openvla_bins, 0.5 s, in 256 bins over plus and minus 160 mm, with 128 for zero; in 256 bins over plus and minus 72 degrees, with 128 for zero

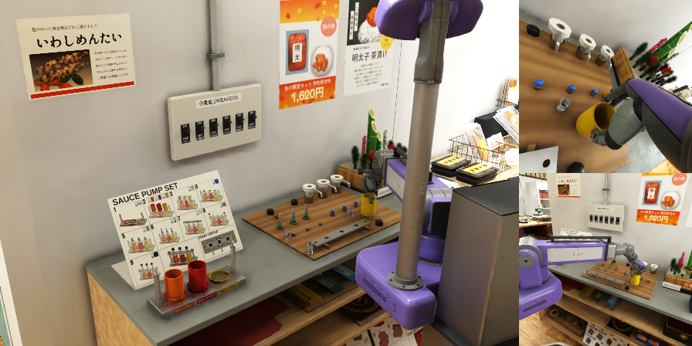R 440 95 2064, 0 93 36, -8 -35 93, 48, tips 15 14 122, 24 77 123, 5 78 123, -8 28 67, -16 31 58. Base. Camera 925, 0 -93 -36

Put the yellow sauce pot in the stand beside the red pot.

65 91 91 128 110 121 91 128 128 128 128 128 128 128 128 128 128 129 127 128 128 128 128 128 128
